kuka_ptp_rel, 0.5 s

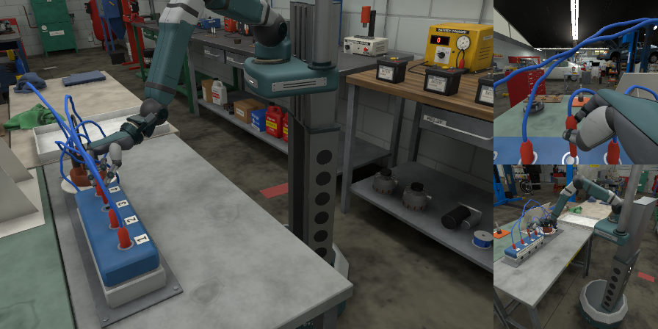R joints -37 58 92 -36 49, 615 464 999, 18 70 -69, 97 -2 23, 3, tips 18 34 124, 16 58 125, 6 45 62. Torso joints 767. Base. Camera 415 1296 1414, -17 -88 -45, -98 21 -5

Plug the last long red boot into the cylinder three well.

PTP_REL {A1 -0.03, A2 0.51, A3 -0.22, A4 -0.68, A5 -0.18}
GRIP(0.0)
SET_thumb({thumb_x -0.1, thumb_y 1.4, thumb_z -0.7})
